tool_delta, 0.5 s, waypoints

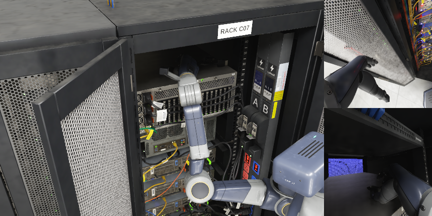R 36 453 1109, -40 40 82, 49 -67 57, 27, tips 16 17 125, 15 73 125, 7 44 72, -10 40 65, -22 39 58. L 7 825 470, 0 100 0, 92 0 -39, 96, tips 15 12 123, 21 -106 124, 4 -106 125, -13 -107 122, -28 -104 102. Camera 2252, -1 50 87, 100 3 0

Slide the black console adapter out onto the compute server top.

R497483408494506503497t499503500i500501500m499500502r500500501l501499502 L500501500500500500500
